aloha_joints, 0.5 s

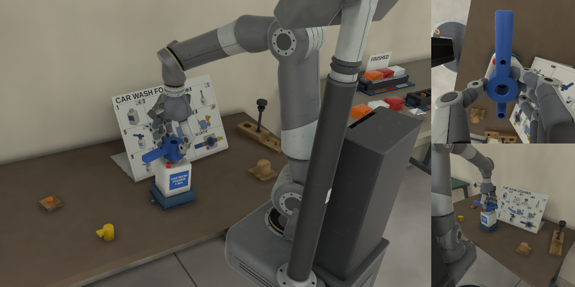R joints -22 5 -18 114 -18 72 -20, 494 37 205, 0 0 -100, 100 5 0, 55, tips 0 -41 175, 30 19 178, 0 37 178, -30 25 178. Torso joints 629. Base. Camera -362 815 911, 56 -64 -52, -73 -69 6
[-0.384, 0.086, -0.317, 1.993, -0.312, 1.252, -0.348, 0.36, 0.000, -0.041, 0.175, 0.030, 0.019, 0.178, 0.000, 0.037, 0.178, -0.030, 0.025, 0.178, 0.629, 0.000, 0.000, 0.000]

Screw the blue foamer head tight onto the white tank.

[-0.413, 0.090, -0.349, 1.990, -0.314, 1.253, 0.507, 0.26, 0.000, -0.017, 0.169, 0.030, 0.006, 0.174, 0.000, 0.023, 0.175, -0.030, 0.012, 0.174, 0.629, 0.000, 0.000, 0.000]
